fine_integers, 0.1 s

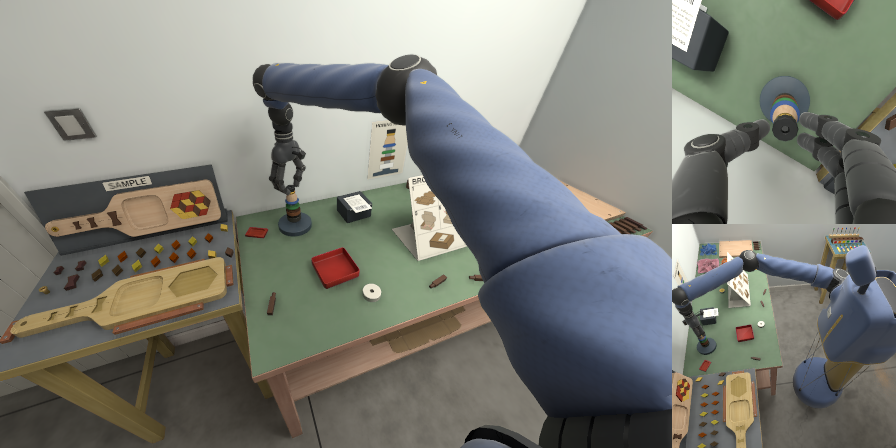R 1001 -116 197, 0 0 -100, -56 83 0, 37, tips 0 -30 177, 15 29 178, -15 29 178. Base. Head -17 39. Camera 141 -29 700, 74 -23 -63, -30 -95 0
100113,-11561,19698,-9128,30020,-44,3720,0,-3038,17658,1517,2942,17805,-1517,2923,17789,0,0,0,-3017,6790

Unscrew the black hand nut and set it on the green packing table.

100023,-11486,19618,-2638,31291,-38,3765,0,-3040,17653,1517,2971,17799,-1517,2934,17783,1,-1,0,-3011,6777
